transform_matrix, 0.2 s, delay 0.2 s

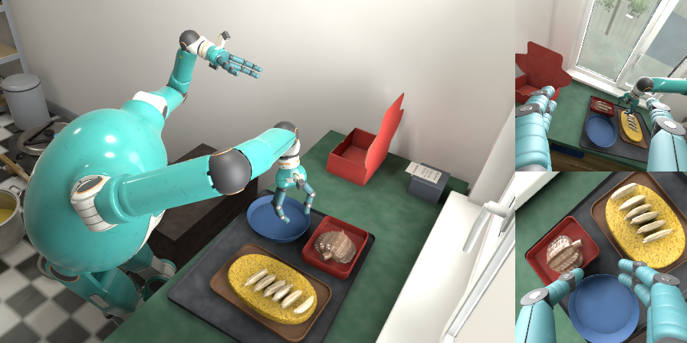R 544 -50 166, 23 -27 -94, -90 -43 -9, 50, tips 0 -34 145, 12 33 147, -12 33 147. L 363 322 410, 85 -49 -18, -42 -84 34, 126, tips 0 75 145, 12 -74 147, -12 -74 147. Base. Camera 439 -921 986, -1 79 -62, 100 6 6
right matrix: 0.378 -0.898 0.225 0.544 -0.862 -0.430 -0.268 -0.050 0.337 -0.093 -0.937 0.166; gripper: 0.050; thumb: 0.000 -0.034 0.145; index: 0.012 0.033 0.147; middle: -0.012 0.033 0.147
left matrix: 0.319 -0.416 0.851 0.363 0.216 -0.843 -0.493 0.322 0.923 0.341 -0.179 0.410; gripper: 0.126; thumb: 0.000 0.075 0.145; index: 0.012 -0.074 0.147; middle: -0.012 -0.074 0.147
base: 0.000 0.000 0.000

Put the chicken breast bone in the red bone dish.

right matrix: 0.553 -0.771 0.316 0.507 -0.701 -0.635 -0.324 -0.056 0.451 -0.042 -0.892 0.182; gripper: 0.058; thumb: 0.000 -0.038 0.145; index: 0.012 0.036 0.147; middle: -0.012 0.036 0.147
left matrix: 0.319 -0.416 0.852 0.363 0.216 -0.843 -0.493 0.322 0.923 0.341 -0.179 0.410
